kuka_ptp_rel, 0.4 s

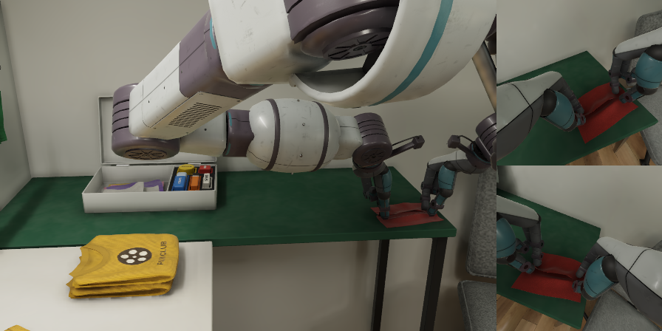R joints 33 88 -66 134 1 -47 115, 417 -362 19, 8 26 -96, 93 -36 -2, 1, tips 22 43 152, 24 73 153, 9 55 83. L joints 80 15 -103 113 22 -65 95, 455 -246 20, -14 -25 -96, -92 40 3, 0, tips 21 -45 153, 25 -66 155, 9 -54 89. Torso joints 516. Base. Camera -345 500 519, 84 -41 -35, -44 -90 -1

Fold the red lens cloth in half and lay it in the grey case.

R: PTP_REL {A1 0.40, A2 -0.04, A3 0.42, A4 -0.42, A5 1.01, A6 0.36, A7 -0.75}
R: GRIP(24.8)
R: SET_thumb({thumb_x -0.4, thumb_y -8.7, thumb_z 1.4})
R: SET_index({index_x -1.3, index_y 8.7, index_z 0.9})
R: SET_middle({middle_x 0.0, middle_y 0.3, middle_z 5.1})
L: PTP_REL {A1 0.86, A2 -0.34, A3 -0.32, A4 -0.69, A5 0.60, A6 0.66, A7 0.21}
L: GRIP(18.4)
L: SET_thumb({thumb_x 0.1, thumb_y 8.2, thumb_z -0.1})
L: SET_index({index_x -0.3, index_y -9.8, index_z -0.5})
L: SET_middle({middle_x 0.0, middle_y -0.4, middle_z 1.0})
